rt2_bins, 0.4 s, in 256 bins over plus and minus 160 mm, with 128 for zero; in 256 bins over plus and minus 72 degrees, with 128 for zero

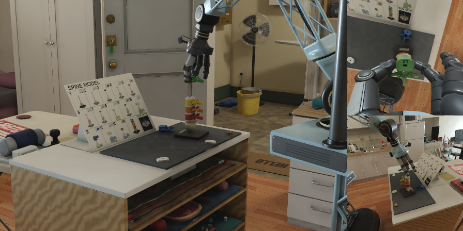R 767 58 281, 26 9 -96, 40 -92 2, 40, tips 0 -33 175, 30 96 176, 0 30 178, -30 95 176. Base. Camera -864 1511 638, 75 -62 -24, -64 -77 0

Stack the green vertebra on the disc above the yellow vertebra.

0 128 127 123 128 128 128 213 128 128 128 128 128 128 128 128 128 128 128 128 128 128 128
